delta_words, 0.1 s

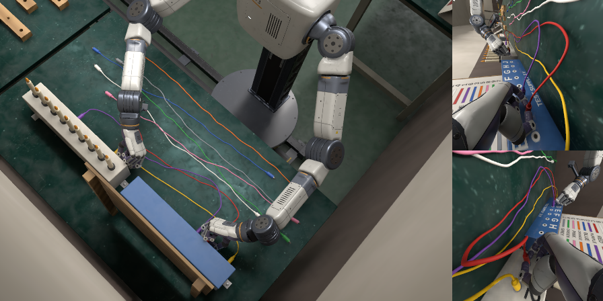R -220 1443 481, -56 65 -52, 74 12 -66, 1, tips 22 35 106, 19 57 107, 7 45 63, -10 43 56, -22 42 51. L 64 1442 220, -53 67 -52, 70 0 -71, 1, tips 19 -35 106, 20 -58 108, 7 -45 62, -10 -43 55, -22 -42 51. Base. Camera 1490, 8 93 35, 100 -9 0

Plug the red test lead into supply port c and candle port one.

R left 6 down 1 near 2 tipaway 0 close 1t498512494i502488493m500500501r500499500l501500500 L left 2 down 2 near 2 tipaway 0 close 1t501483490i502517489m500500501r500500500l501501501 B500500500
